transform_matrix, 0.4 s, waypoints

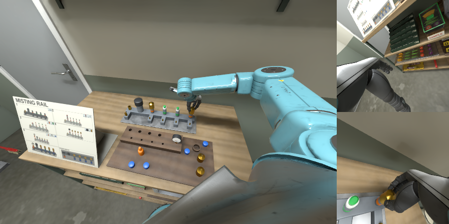R 468 -406 971, 1 0 -100, 15 -99 0, 25, tips 14 26 124, 24 66 125, 6 66 125. L 150 400 753, 0 0 -100, -100 0 0, 96, tips 15 12 123, 21 -106 124, 4 -106 125. Base. Head -30 46. Camera 116 -40 1436, 61 -35 -71, -50 -87 0
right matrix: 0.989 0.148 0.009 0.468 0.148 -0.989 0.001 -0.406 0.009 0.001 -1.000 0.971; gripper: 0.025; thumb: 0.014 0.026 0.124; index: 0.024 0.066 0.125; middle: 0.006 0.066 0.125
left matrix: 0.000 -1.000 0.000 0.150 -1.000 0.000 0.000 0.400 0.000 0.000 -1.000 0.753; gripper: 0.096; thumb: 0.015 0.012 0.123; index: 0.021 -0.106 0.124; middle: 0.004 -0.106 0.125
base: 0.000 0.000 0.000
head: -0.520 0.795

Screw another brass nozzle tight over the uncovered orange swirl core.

right matrix: 0.699 -0.715 -0.005 0.467 -0.715 -0.699 -0.001 -0.406 -0.002 0.004 -1.000 0.971; gripper: 0.010; thumb: 0.017 0.047 0.118; index: 0.022 0.056 0.122; middle: 0.006 0.057 0.122
left matrix: 0.000 -1.000 0.000 0.150 -1.000 0.000 0.000 0.400 0.000 0.000 -1.000 0.754
